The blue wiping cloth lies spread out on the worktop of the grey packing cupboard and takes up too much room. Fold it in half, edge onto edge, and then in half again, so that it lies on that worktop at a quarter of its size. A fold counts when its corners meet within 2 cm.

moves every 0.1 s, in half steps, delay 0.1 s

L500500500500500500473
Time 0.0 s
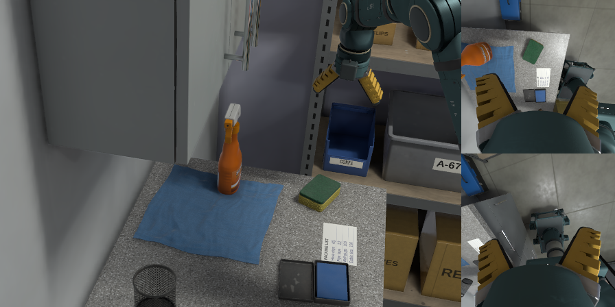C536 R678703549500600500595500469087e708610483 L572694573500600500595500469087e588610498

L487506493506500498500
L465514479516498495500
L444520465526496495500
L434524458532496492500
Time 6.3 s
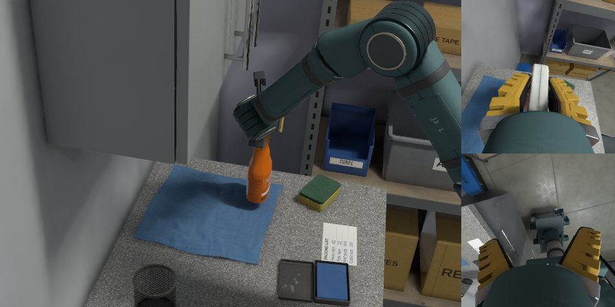C536 R678703549500600500595500469087e708610483 L530707562516557580598500480023e570619491

L569498435
L569498435
L561502444
L553510451
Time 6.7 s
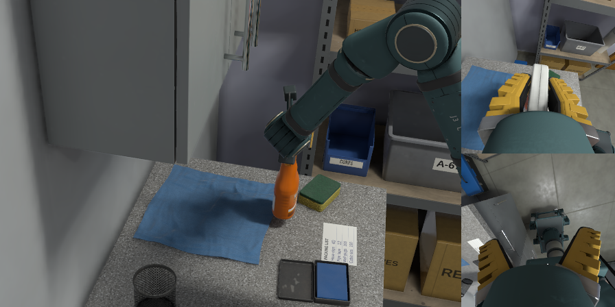C536 R678703549500600500595500469087e708610483 L544707549516558580598500480023e577611483

L538522465
L522530480
L510530490500500500500
L503522495
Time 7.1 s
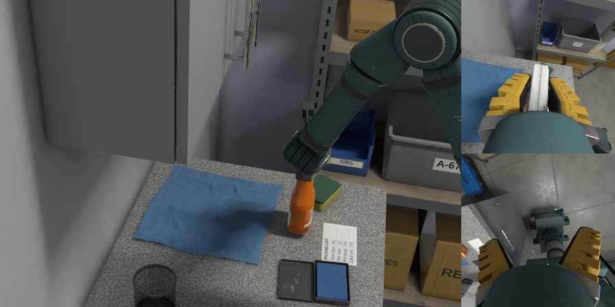C536 R678703549500600500595500469087e708610483 L551712543516557580598500480023e579610482

L500510497
hold
hold
L500500500
L500502500500500500535
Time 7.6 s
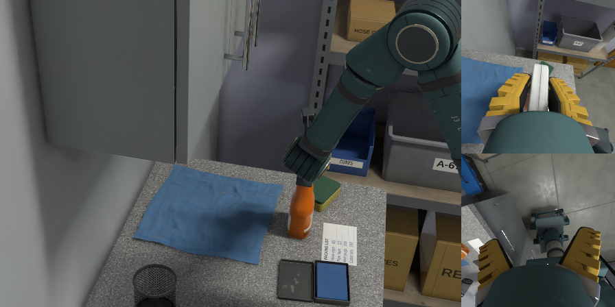C536 R678703549500600500595500469087e708610483 L551714542516557580598500480023e577611483

hold
hold
hold
hold
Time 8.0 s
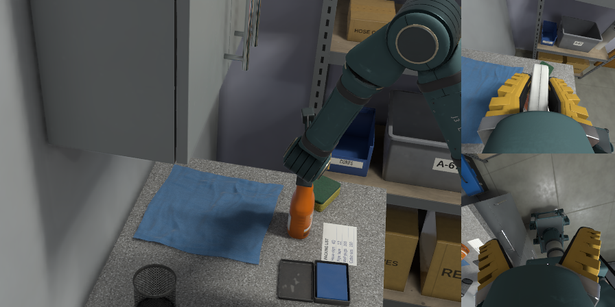C536 R678703549500600500595500469087e708610483 L551714542516557581598500480023e577611483

hold
hold
hold
L499500496
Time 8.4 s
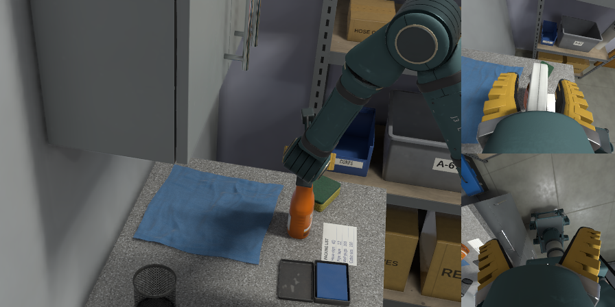C536 R678703549500600500595500469087e708610483 L551714542516557580598500480056e577611483

L496500475
L490500452498500501500
L485500430490500503500
L484498421481502505500
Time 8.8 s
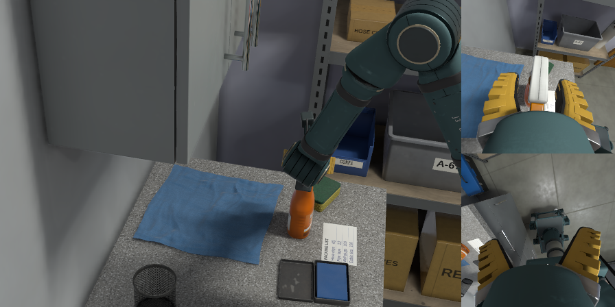C536 R678703549500600500595500469087e708610483 L550714537516558580598500480056e577611482

L479504425472502507500
L474514431466502509500
L464532455463502509500
L456548474462502510472
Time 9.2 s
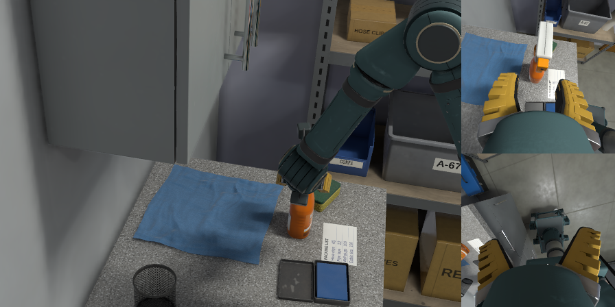C536 R678703549500600500595500469087e708610483 L546715522514571569598501479056e581608477

L453558492462502510500
L452562500462502510500
L453562502462502510500
L454562500462502510500
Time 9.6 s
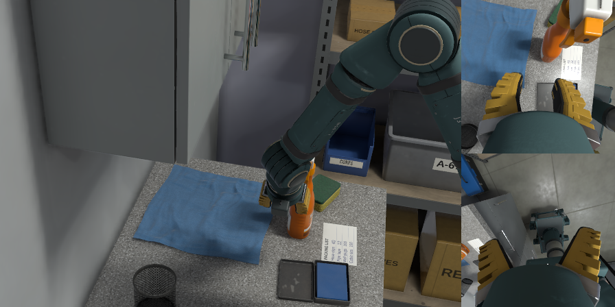C536 R678703549500600500595500469087e708610483 L536726518509588547597502477036e575612482

L456564502462502510500
L457566504462502510500
L467570503463502511500
L478572502465502510500
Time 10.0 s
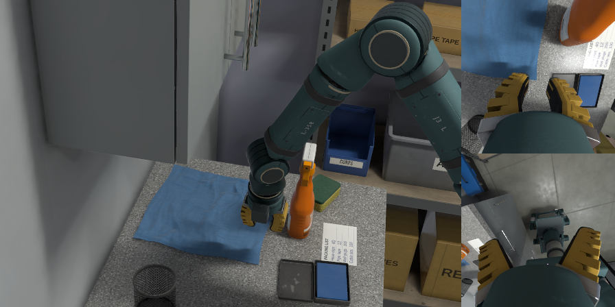C536 R678703549500600500595500469087e708610483 L527739519504598522597502475031e569621494

L491560502472502507500
L497546502481500505500
L500528500
L500512500
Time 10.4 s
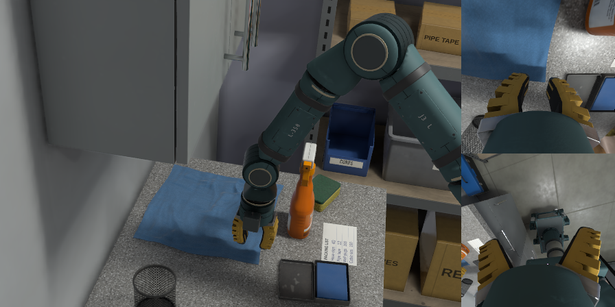C536 R678703549500600500595500469087e708610483 L524752519499600502596501473031e567631508

L500504500
hold
hold
hold
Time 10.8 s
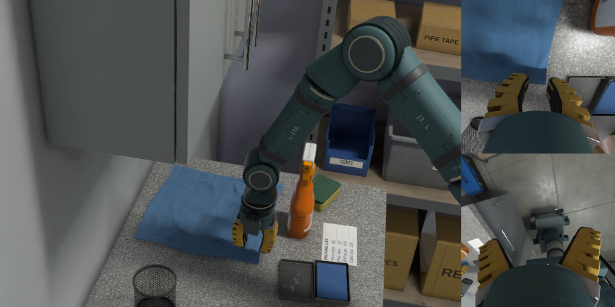C536 R678703549500600500595500469087e708610483 L524754519498600501596502474031e567632509

hold
L504512505
L507524509
L509532508500502500500
L506530508
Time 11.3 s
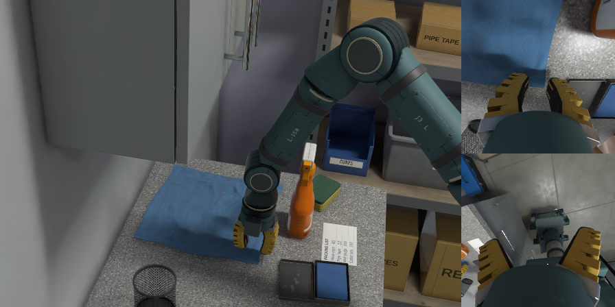C536 R678703549500600500595500469087e708610483 L525756520499600501596502474031e566634510

L504526505
L502520503
hold
L502504499
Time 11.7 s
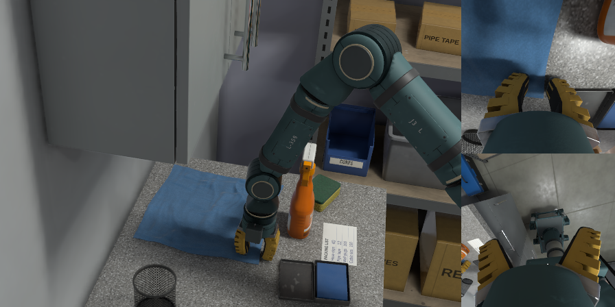C536 R678703549500600500595500469087e708610483 L526762521498600501596502473031e564638512

L502504499500500500469
hold
hold
hold
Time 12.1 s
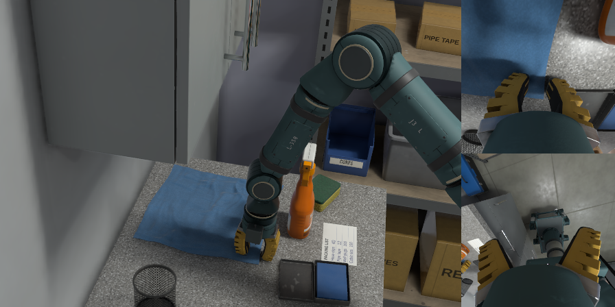C536 R678703549500600500595500469087e708610483 L526762521498600501596502473030e564638512

hold
hold
hold
hold
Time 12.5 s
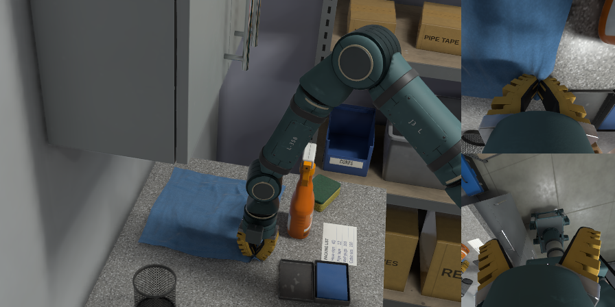C536 R678703549500600500595500469087e708610483 L526762521498600501596502473000e564638512

hold
hold
hold
L502494483499500498500
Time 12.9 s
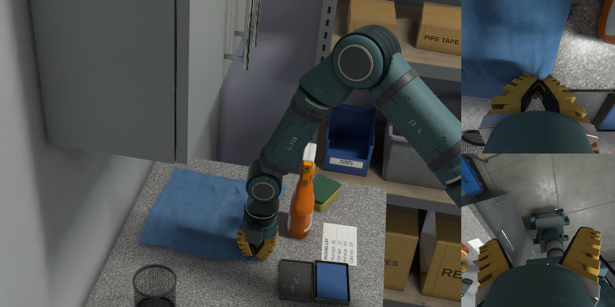C536 R678703549500600500595500469087e708610483 L526762521498600501596502473000e564638512

L504484466499502498500
L504468453499506498500
L500454454500508500500
L484438480501506504500
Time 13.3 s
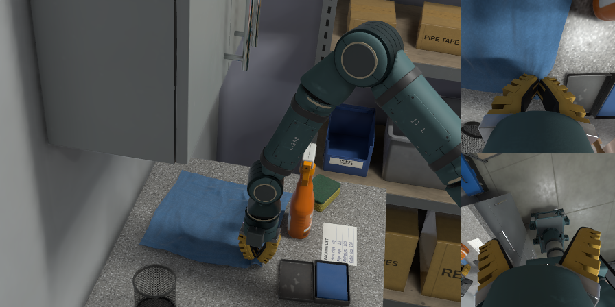C536 R678703549500600500595500469087e708610483 L526757514499600500595501470000e564634508

L466428512503504508500
L450432534506502513500
L438440541506500518500
L431456539505500519500
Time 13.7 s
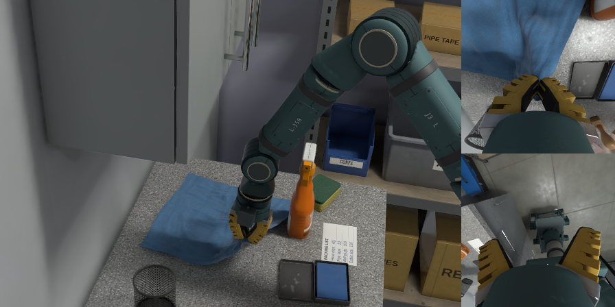C536 R678703549500600500595500469087e708610483 L519744517491600503594509468000e569626503

L423466538506500521500
L415480534506500521500
L411492529506500521500
L411508522508500519500
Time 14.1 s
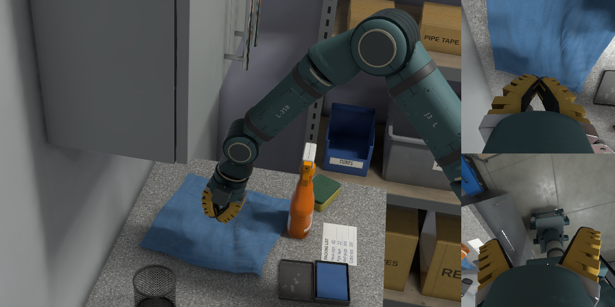C536 R678703549500600500595500469087e708610483 L502737524478597507592523469000e569627504

L411520517508500519500
L413532510
L418540506502500506500
L430548502
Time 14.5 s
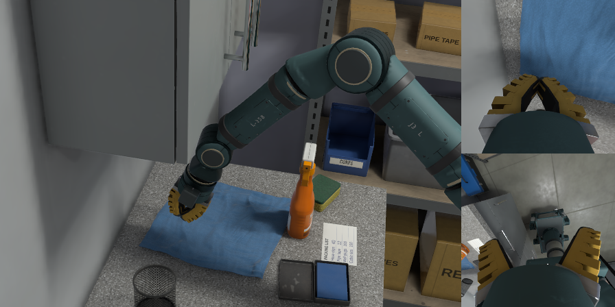C536 R678703549500600500595500469087e708610483 L484742528468594511589534470000e560636506

L446548499
L465540497
L479528499e485534507
L489516499
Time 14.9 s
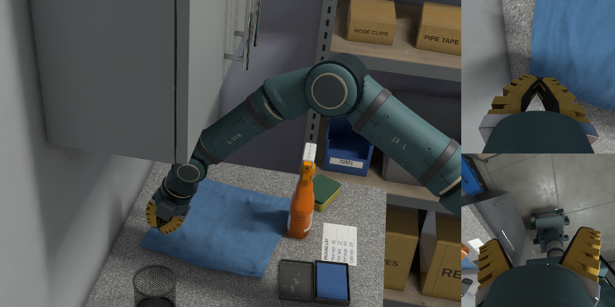C536 R678703549500600500595500469087e708610483 L474751528468594511589534470000e552649506

L496508501
hold
hold
hold
L522494493499500496534
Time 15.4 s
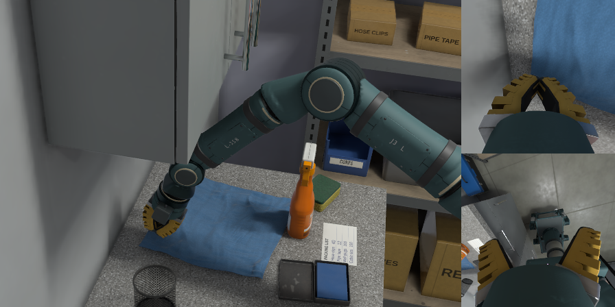C536 R678703549500600500595500469087e708610483 L473752527467594511589535470000e551651507

L546488484495500491500
L568484477496502488500
L580484472496502485500
L586488470495502484500
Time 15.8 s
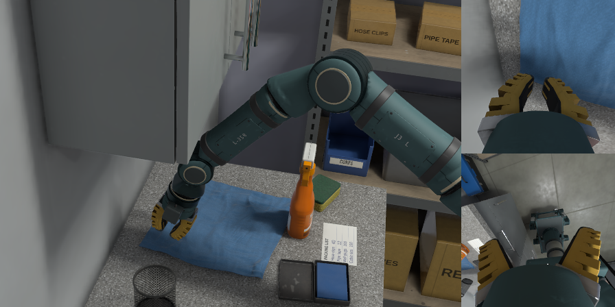C536 R678703549500600500595500469087e708610483 L481750525472596509590529469029e554645506

L590492472494502482500
L593496472494502482500
L593498472494500482500
L594502471492500481500
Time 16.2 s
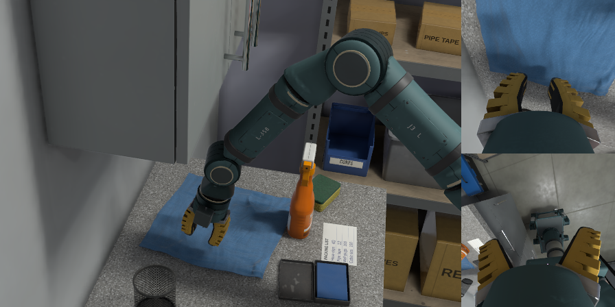C536 R678703549500600500595500469087e708610483 L499748519483598506593518467036e560635504

L591504474494502482500
L584512474493502485500
L572516479496502488500
L553520483497500492500
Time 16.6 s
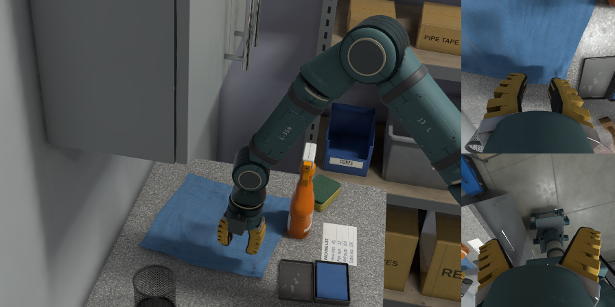C536 R678703549500600500595500469087e708610483 L518749513495600502594506466036e565629502

L534520488
L519516492
hold
L502502499
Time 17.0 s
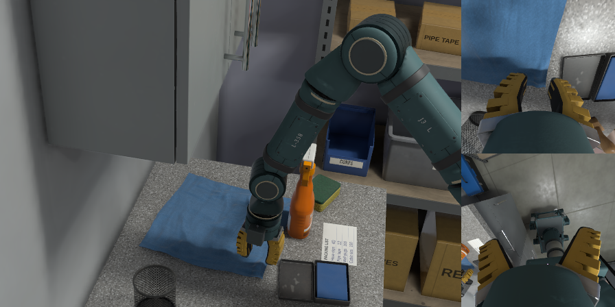C536 R678703549500600500595500469087e708610483 L527753510498600500594502465036e565629502

hold
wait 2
L500514500
L500528500e489520511
L500534500
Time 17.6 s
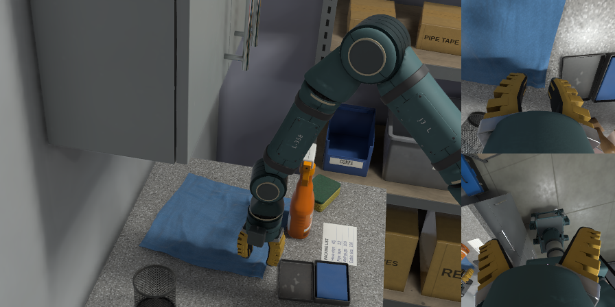C536 R678703549500600500595500469087e708610483 L527754510498600500594502466036e564629502

L498532501
L500526500
L500520500
L500512500
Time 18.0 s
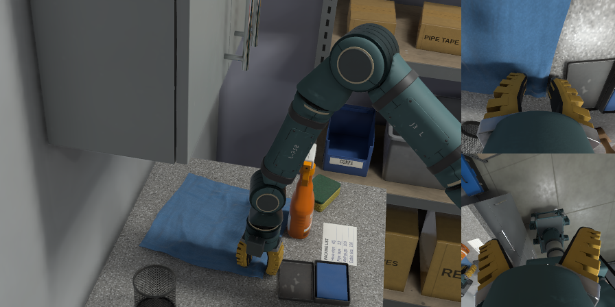C536 R678703549500600500595500469087e708610483 L527761510498600500594502465036e561634504

hold
L500504500500500500463
hold
hold
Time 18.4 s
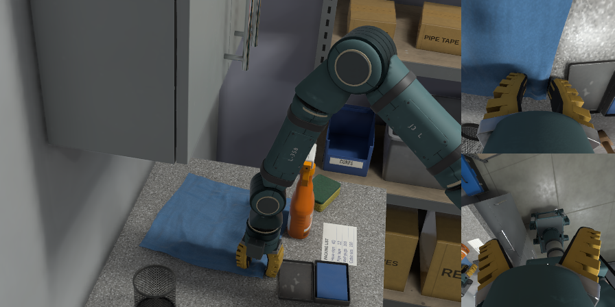C536 R678703549500600500595500469087e708610483 L527762510498600501594502465036e560635504

hold
hold
hold
hold
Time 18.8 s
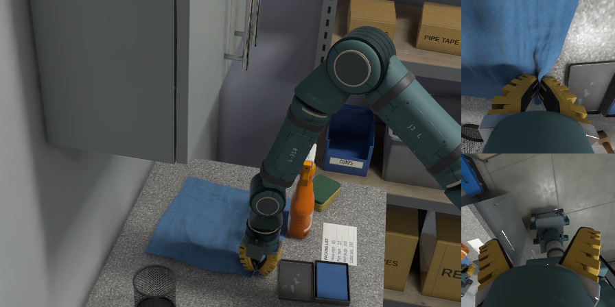C536 R678703549500600500595500469087e708610483 L527762510498600500594502465001e560635504

hold
hold
hold
hold
